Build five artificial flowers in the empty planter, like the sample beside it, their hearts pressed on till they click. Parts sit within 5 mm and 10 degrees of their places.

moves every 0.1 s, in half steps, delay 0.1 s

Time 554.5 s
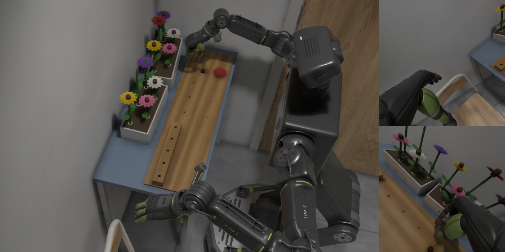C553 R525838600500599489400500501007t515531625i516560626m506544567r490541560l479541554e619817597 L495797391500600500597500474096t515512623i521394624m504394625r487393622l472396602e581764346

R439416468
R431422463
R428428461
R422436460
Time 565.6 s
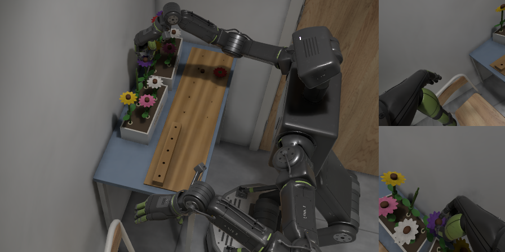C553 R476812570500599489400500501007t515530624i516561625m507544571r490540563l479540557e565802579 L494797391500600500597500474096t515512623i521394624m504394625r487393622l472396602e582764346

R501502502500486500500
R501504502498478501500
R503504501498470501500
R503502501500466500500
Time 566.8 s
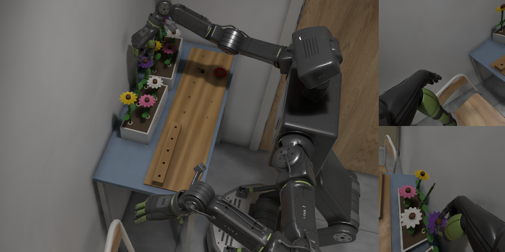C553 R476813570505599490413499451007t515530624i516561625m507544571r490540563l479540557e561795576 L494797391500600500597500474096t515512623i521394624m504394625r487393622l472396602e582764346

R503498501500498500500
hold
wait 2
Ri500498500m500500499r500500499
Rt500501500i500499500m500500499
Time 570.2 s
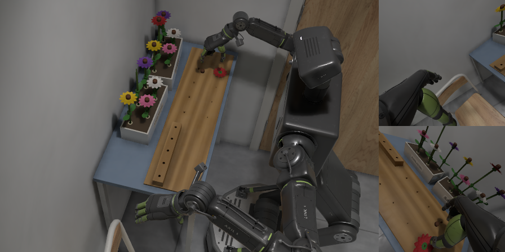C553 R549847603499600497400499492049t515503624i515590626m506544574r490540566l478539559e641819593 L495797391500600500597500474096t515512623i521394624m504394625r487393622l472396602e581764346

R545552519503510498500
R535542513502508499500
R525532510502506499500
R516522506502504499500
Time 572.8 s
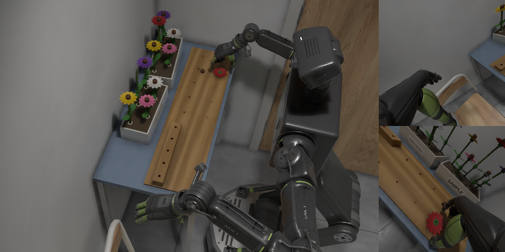C553 R559862607500600500400500501049t515503624i515590626m506544574r490540566l478539559e652827583 L495797391500600500597500474096t515512623i521394624m504394625r487393622l472396602e581764346

R496526500t500505500i500496500
R500518500
R500510500
R500504500t500504500i500496500
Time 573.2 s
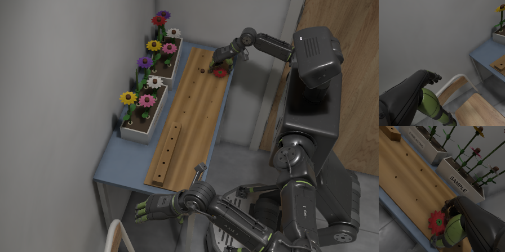C553 R558867608500600500400500501044t515506624i515587626m506544574r490540566l478539559e651828582 L495797391500600500597500474096t515512623i521394624m504394625r487393622l472396602e581764346

Rt500504500i500496500
Ri500496500
Rt500499500i500496500
Rt500501500i500499500
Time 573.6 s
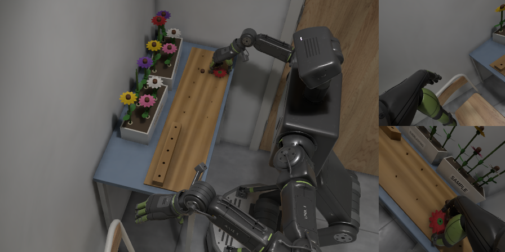C553 R558868608500600500400500501040t515509624i515584626m506544574r490540566l478539559e651828581 L495797391500600500597500474096t515512623i521394624m504394625r487393622l472396602e581764346

Rt500506500i500495500m500500498r500500499l501500499
Rt501508500i501494500m500500497r500500497l501500497
Rt501508500i501493500m500500497
R500496500m500500497r500500497
R498482501m500500497r500500497l500500498
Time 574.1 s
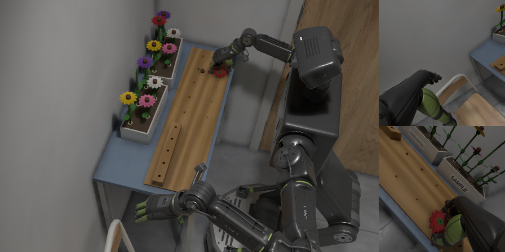C553 R558868608500600500400500501038t515510625i515583626m506544572r490540563l479539557e651828581 L495797391500600500597500474096t515512623i521394624m504394625r487393622l472396602e581764346

R492462498t500507499m500500497l500501498
R474442486m500500497r500500497l500501498
R454432472
R440430465m500500497r500501498l500501498
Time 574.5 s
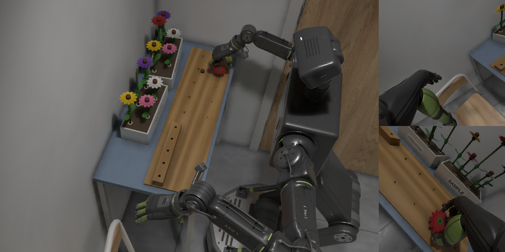C553 R556861606500600500400500501038t515511624i515583626m506544568r490540560l479540555e650826584 L495797391500600500597500474096t515512623i521394624m504394625r487393622l472396602e581764346

R432432460
R428434458
R428436458501500502500m500501499r499501499
R427438456e415492519
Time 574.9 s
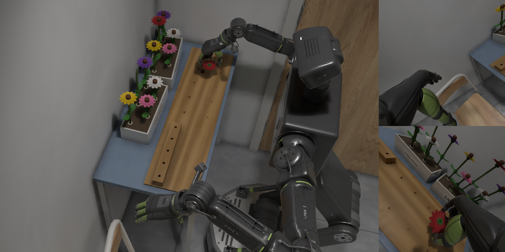C553 R540845597501600500400501501038t515511624i515583626m507544565r490541558l478541553e633821594 L495797391500600500597500474096t515512623i521394624m504394625r487393622l472396602e581764346

R426440455
R423440454
R424440456
R424440456
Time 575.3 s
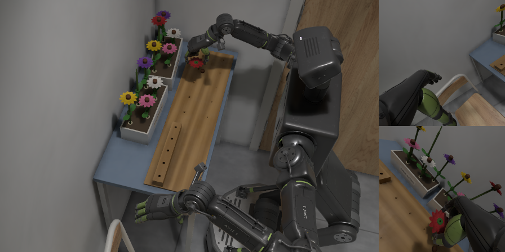C553 R525832587501600500400501501038t515511624i515583626m506545565r490542558l478541553e611820595 L495797391500600500597500474096t515512623i521394624m504394625r487393622l472396602e581764346

R426440455
R425440453501502502500
R425442453
R425444453
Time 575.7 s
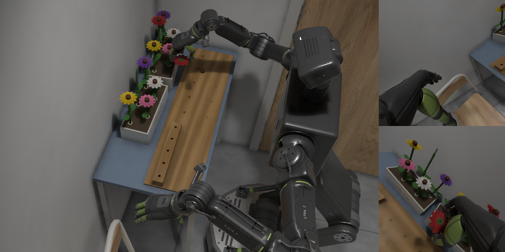C553 R510822579501600500400501502038t515511624i515583626m506545565r490542558l478541553e594817592 L494797391500600500597500474096t515512623i521394624m504394625r487393622l472396602e581764346

R426444455
R426444455
R428446454
R429448455
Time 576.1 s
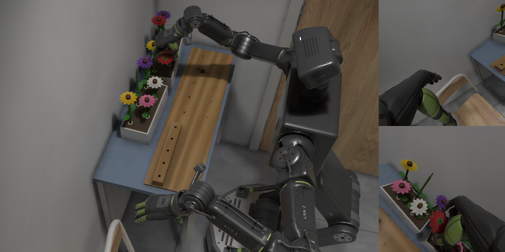C553 R494810568501600500400501502038t515511624i515583626m506545565r490542558l478541553e574809584 L494797391500600500597500474096t515512623i521394624m504394625r487393622l472396602e581764346

R433452458
R441458464
R452466469
R464474478
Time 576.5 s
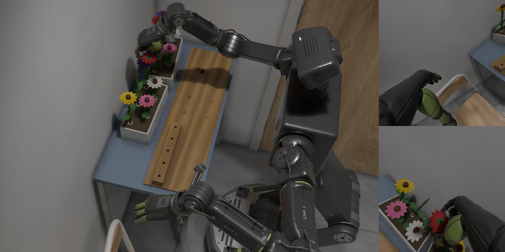C553 R479800559501600500400501502038t515511624i515583626m506545565r490542558l478541553e560798574 L494797390500600500597500474096t515512623i521394624m504394625r487393622l472396602e581764346

R473480484
R481486489
R487492491
R492494495
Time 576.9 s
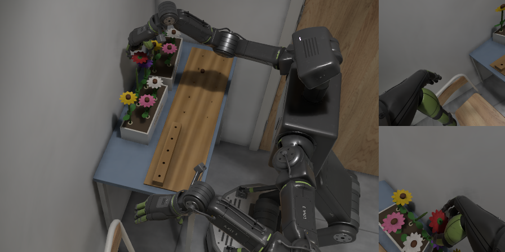C553 R472796555500600500400500502038t515511624i515583626m506545565r490542558l478541553e555792569 L494797391500600500597500474096t515512623i521394624m504394625r487393622l472396602e581764346

hold
R500498500
hold
hold
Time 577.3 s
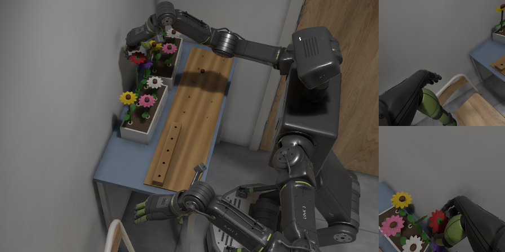C553 R470796554500600500400500502038t515511624i515583626m506545565r490542558l478541553e554791568 L494797391500600500597500474096t515512623i521394624m504394625r487393622l472396602e581764346

hold
hold
hold
R504498502
R507496503
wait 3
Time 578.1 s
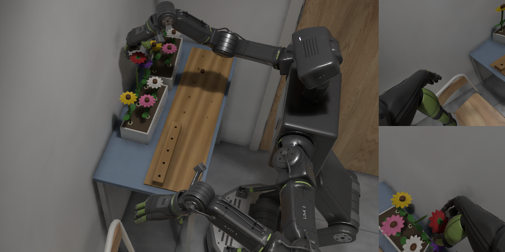C553 R471796554500600500400500502038t515511624i515583626m506545565r490542558l478541553e554791568 L494797391500600500597500474096t515512623i521394624m504394625r487393622l472396602e581764346

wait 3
R501502487
R500506474
R497508466501500502500
R498508468
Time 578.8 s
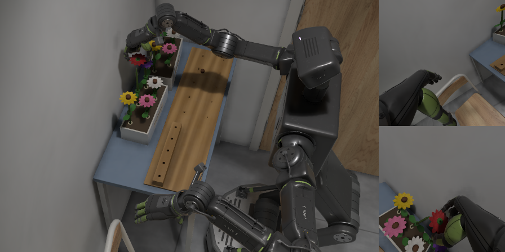C553 R470797551500600500400500502038t515511624i515583626m506545565r490542558l478541553e554792567 L494797391500600500597500474096t515512623i521394624m504394625r487393622l472396602e581764346

R499510477
R500514486498500501500
R501514494
R503510501
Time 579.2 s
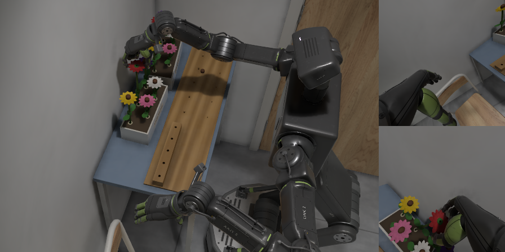C553 R469799546499600500400499502038t515511624i515583626m506545565r490542558l478541553e553794565 L494797390500600500597500474096t515512623i521394624m504394625r487393622l472396602e581764346

hold
hold
hold
R503508501
R501516502
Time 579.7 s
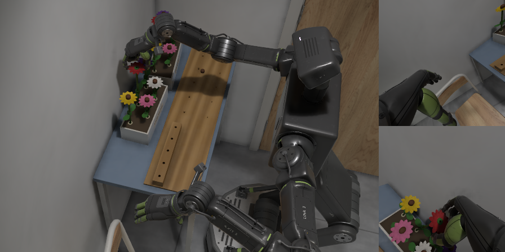C553 R469801545499600500400499502038t515511624i515583626m506545565r490542558l478541553e553796565 L494797391500600500597500474096t515512623i521394624m504394625r487393622l472396602e581764346

R501516502500498500500
R504510502t500505500i500495499
R504504502t500502500i500498500
Rt500499500i500501500
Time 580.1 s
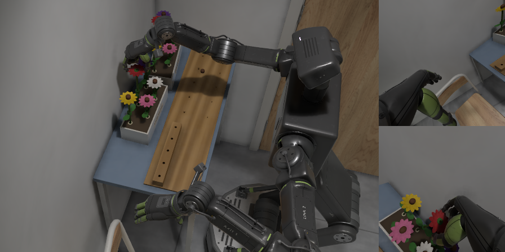C553 R469804545499600500400499501038t515511624i515583626m506545565r490542558l478541553e554798565 L494797391500600500597500474096t515512623i521394624m504394625r487393622l472396602e581764346

Rt500497500i500503500
Rt500495500i500505500
Rt500493500i500506500m500499504r500500502l500500502
Rt500495500i500504500m500500506l500500503
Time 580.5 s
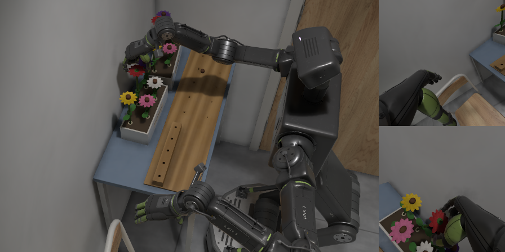C553 R469804546499600500400499501043t515508624i515586625m506545565r490542558l478541553e554798565 L494797391500600500597500474096t515512623i521394624m504394625r487393622l472396602e581764346

R503498501t500498500i500501500m500500506r500499506l500500503
Rm500500505l500500503
Rm500499504r500499505
Rr500500502
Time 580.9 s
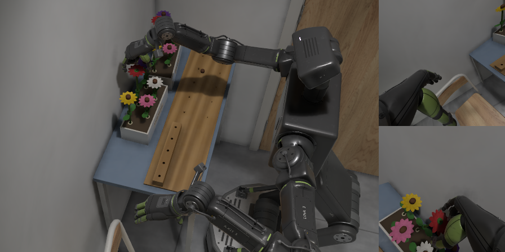C553 R469804545499600500400499501049t515504624i515590626m506544572r490540563l478541557e554798565 L494797391500600500597500474096t515512623i521394624m504394625r487393622l472396602e581764346

Rr500500502l500500501
hold
R503494501
R503478501l501499501
R504462502
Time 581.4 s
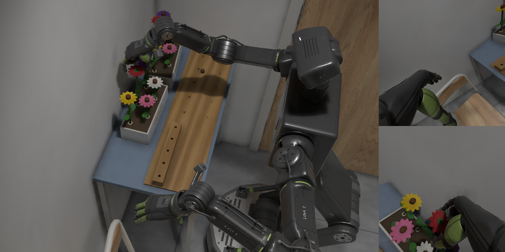C553 R469804545499600500400499501048t515504624i515590626m506544574r490540566l478541558e554798565 L494797391500600500597500474096t515512623i521394624m504394625r487393622l472396602e581764346

R515454509
R532458517t500507500i500495500l501499501
R556482533500498500500t500513500i500489500
R579512547500496500500i500489500
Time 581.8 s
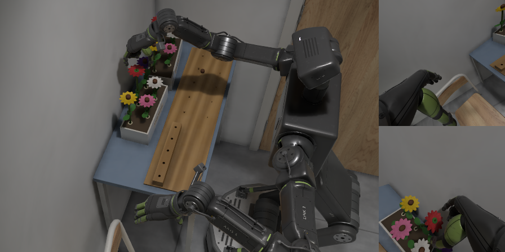C553 R473795547499600500400499501044t515507624i515587626m506544574r490540566l479539559e555795569 L494797390500600500597500474096t515512623i521394624m504394625r487393622l472396602e581764346

R588532553500494500500t500511500i500489500
R588542556500492500500t500509500i500489500
R585548555501492497500t500508500i500495500
R582552554501492497500t500501500i500495500
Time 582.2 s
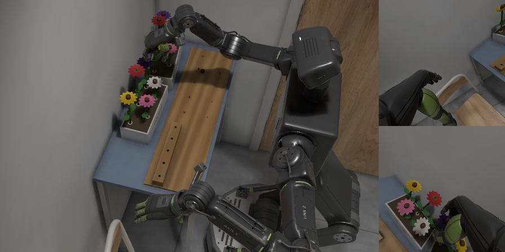C553 R489801557498600501400498497025t515519624i515575626m506544574r490540566l479539559e566804578 L494797391500600500597500474096t515512623i521394624m504394625r487393622l472396602e581764346

R578554555499492498500t500502500
R576556556500494500500t501506499i501490498r500500499l500500499
R574558557502494499500t500502500i500499500r501500500l500500501
R572560556501492497500t501509498i501491498m500500499r500500499l500500499
